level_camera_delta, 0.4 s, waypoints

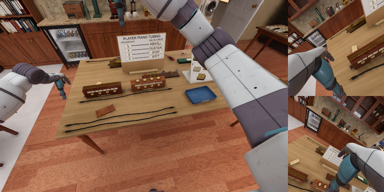R -109 163 643, 0 100 0, -14 0 99, 85, tips 21 -14 152, 22 129 153, 9 54 93. L -539 544 516, 0 100 -3, 21 -3 -98, 86, tips 21 14 152, 22 -129 153, 9 -55 93. Base. Head -8 50. Camera 1502, 0 77 64, 100 0 0

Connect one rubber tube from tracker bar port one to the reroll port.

R500499500500500500499t500500500i501500500m500500501 L517527513501504504500t500500500i501500500m500500500 B500500500
